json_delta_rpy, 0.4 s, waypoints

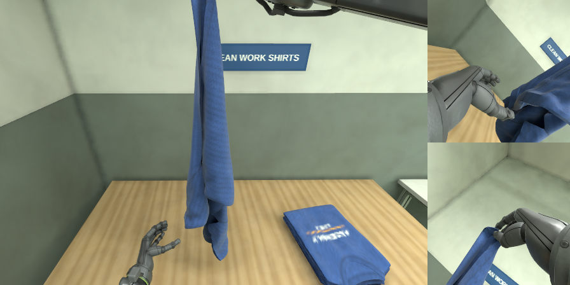R 602 15 902, 81 39 -43, 39 19 90, 0, tips 16 44 100, 19 55 107, 3 45 102, -10 44 102, -24 45 92. L 551 135 293, 64 -77 2, -77 -64 0, 65, tips 13 -1 105, 18 -79 106, 3 -79 105, -10 -79 102, -23 -77 91. Base. Head 0 29. Camera 146 2 829, 88 0 -48, 0 -100 0

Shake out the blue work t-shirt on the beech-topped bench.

{"right": {"position": {"x": -1.2, "y": -3.1, "z": 0.8}, "rotation": {"roll": 0.0, "pitch": -0.1, "yaw": 0.0}, "thumb": {"thumb_x": 2.8, "thumb_y": 26.1, "thumb_z": -19.8}, "index": {"index_x": -3.4, "index_y": -30.2, "index_z": -14.2}, "middle": {"middle_x": 0.8, "middle_y": -5.2, "middle_z": -2.7}, "ring": {"ring_x": 0.0, "ring_y": 0.4, "ring_z": 0.0}, "little": {"little_x": 0.1, "little_y": 0.0, "little_z": 0.0}}, "left": {"position": {"x": 11.6, "y": -46.0, "z": -10.3}, "rotation": {"roll": -4.1, "pitch": -3.2, "yaw": 13.7}, "thumb": {"thumb_x": 0.1, "thumb_y": -0.9, "thumb_z": 0.0}, "index": {"index_x": -0.1, "index_y": 0.6, "index_z": 0.0}, "middle": {"middle_x": 0.0, "middle_y": -0.2, "middle_z": 0.0}, "ring": {"ring_x": 0.0, "ring_y": -0.2, "ring_z": 0.0}, "little": {"little_x": -0.5, "little_y": -2.6, "little_z": -1.1}}, "base": {"forward": -0.1, "left": -0.1, "turn_left": 0.0}, "head": {"pan": 0.0, "tilt": 0.1}}
